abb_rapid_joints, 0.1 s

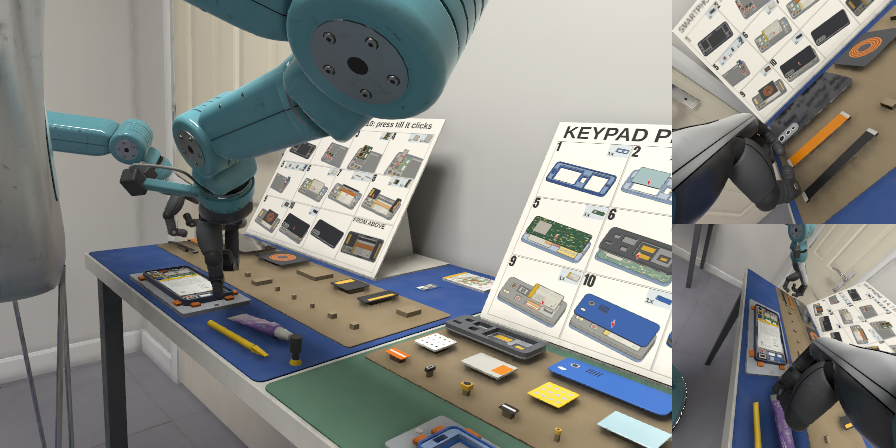R joints 65 50 -104 132 23 -49 47, 314 -90 41, 0 0 -100, 57 82 0, 0, tips 21 44 80, 17 47 124, 6 44 74. L joints 14 54 -31 108 25 -54 43, 457 331 8, 1 0 -100, -100 -1 -1, 8, tips 17 -30 106, 18 -64 108, 6 -44 74. Torso joints 336. Base. Camera 24 -680 252, 61 77 -19, 78 -62 4
T_ROB_R: MoveAbsJ [65.5,49.5,-103.9,131.6,22.8,-48.6,47.0], vmax, fine, tool0;
T_ROB_R: g_MoveTo 0.0;
T_ROB_R: Set_thumb [20.7,44.3,80.1];
T_ROB_R: Set_index [17.3,46.9,124.2];
T_ROB_R: Set_middle [5.9,43.8,74.5];
T_ROB_L: MoveAbsJ [13.7,54.4,-30.9,108.4,25.4,-53.8,42.5], vmax, fine, tool0;
T_ROB_L: g_MoveTo 8.4;
T_ROB_L: Set_thumb [17.1,-30.5,106.1];
T_ROB_L: Set_index [17.8,-63.9,107.6];
T_ROB_L: Set_middle [6.1,-43.9,74.5];
Set_torso [335.6];
Set_base [0.0,0.0,0.0];

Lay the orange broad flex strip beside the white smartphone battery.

T_ROB_R: MoveAbsJ [65.4,49.5,-103.9,131.4,22.7,-48.5,47.0], vmax, fine, tool0;
T_ROB_R: Set_thumb [20.7,44.4,80.0];
T_ROB_R: Set_index [17.0,48.3,124.9];
T_ROB_R: Set_middle [5.8,43.7,74.3];
T_ROB_L: MoveAbsJ [13.6,54.1,-31.6,107.4,24.6,-52.4,42.9], vmax, fine, tool0;
T_ROB_L: g_MoveTo 8.3;
T_ROB_L: Set_thumb [17.1,-29.7,106.1];
T_ROB_L: Set_index [17.8,-63.8,107.6];
T_ROB_L: Set_middle [6.1,-44.0,74.7];
Set_base [-0.1,0.0,0.0];
